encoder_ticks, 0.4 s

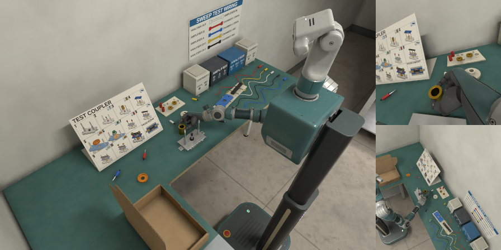R joints 20 17 -40 76 45 -21 47, 588 58 46, 12 82 -56, 99 -14 0, 20, tips 15 22 124, 15 71 125, 7 43 68, -10 40 60, -21 40 54. Torso joints 806. Base. Camera -156 728 1113, 50 -48 -72, -69 -72 0
2277,2244,1594,2918,2558,1813,2578,20,15,22,124,15,71,125,7,43,68,-10,40,60,-21,40,54,806,0,0,2048

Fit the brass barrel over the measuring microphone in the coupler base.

2326,2290,1493,2916,2497,1859,2729,6,17,42,119,18,52,120,7,44,64,-10,41,57,-21,41,51,805,0,0,2048
